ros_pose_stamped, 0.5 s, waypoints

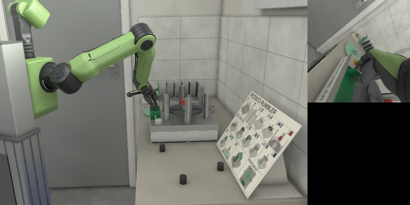R 535 -352 886, 28 -31 -91, 91 38 16, 22, tips 15 28 124, 23 65 125, 6 65 125, -10 41 63. Base. Camera -800 -904 1360, 88 37 -30, 38 -93 -2
pose: {position: {x: 0.5350, y: -0.3519, z: 0.8859}, orientation: {x: 0.557, y: 0.803, z: -0.047, w: 0.207}}
gripper: {position: 0.0222}
thumb: {thumb_x: 0.0150, thumb_y: 0.0277, thumb_z: 0.1243}
index: {index_x: 0.0234, index_y: 0.0649, index_z: 0.1252}
middle: {middle_x: 0.0064, middle_y: 0.0648, middle_z: 0.1250}
ring: {ring_x: -0.0098, ring_y: 0.0411, ring_z: 0.0629}
base: {forward: 0.0000, left: 0.0000, turn_left: 0.000}

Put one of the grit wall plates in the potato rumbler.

pose: {position: {x: 0.5356, y: -0.3516, z: 0.9340}, orientation: {x: 0.555, y: 0.785, z: -0.006, w: 0.275}}
thumb: {thumb_x: 0.0151, thumb_y: 0.0279, thumb_z: 0.1244}
index: {index_x: 0.0233, index_y: 0.0651, index_z: 0.1252}
middle: {middle_x: 0.0064, middle_y: 0.0650, middle_z: 0.1250}
ring: {ring_x: -0.0098, ring_y: 0.0408, ring_z: 0.0650}
base: {forward: 0.0001, left: 0.0000, turn_left: 0.000}
